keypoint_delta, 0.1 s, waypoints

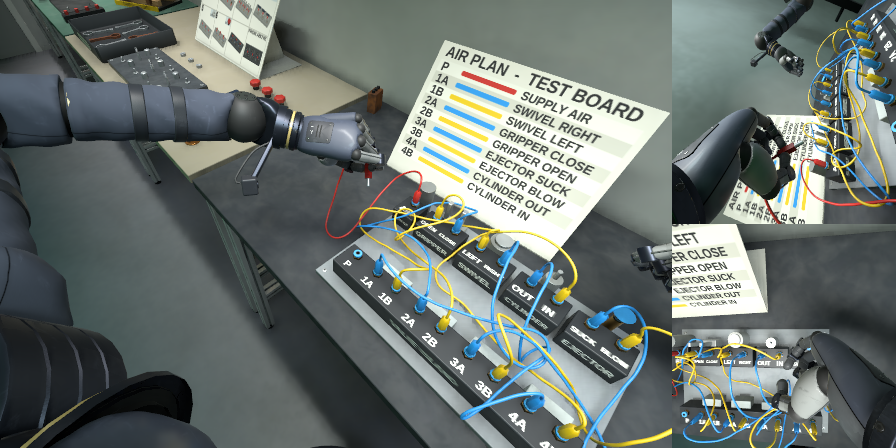R 370 345 236, -76 63 16, 64 71 27, 7, tips 17 32 107, 18 63 107, 7 44 74, -10 40 66, -22 39 60. L 61 361 442, 66 70 28, -73 49 48, 1, tips 18 -35 106, 18 -57 108, 6 -45 63, -10 -43 56, -22 -42 51. Base. Head 26 49. Camera 528, 0 75 66, 100 0 0

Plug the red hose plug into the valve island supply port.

R499500501t500500500i500500500m500500500r500500500l500500500 L481505483536475468520485460t502483490i504517488m500501501r500500500l500500500 B500500500 E497500
